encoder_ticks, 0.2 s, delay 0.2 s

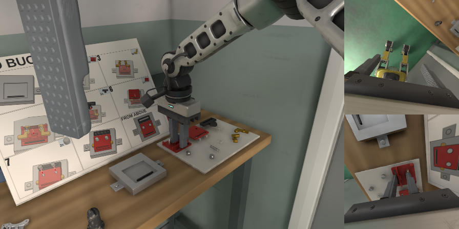R joints -46 128 1 76 -44 55 -81, 430 -523 24, 0 0 -100, 93 -36 0, 25. L joints 134 11 -85 96 -46 97 -90, 279 -22 320, 0 0 -100, 0 -100 0, 110. Torso joints 320. Camera 180 -6 369, 42 -80 -42, -89 -45 -3
1529,3506,2059,2913,1552,2668,1122,25,3567,2178,1082,3143,1528,3153,1022,110,320

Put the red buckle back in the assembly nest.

1528,3506,2060,2913,1552,2668,1122,7,3567,2178,1082,3143,1528,3153,1022,110,320
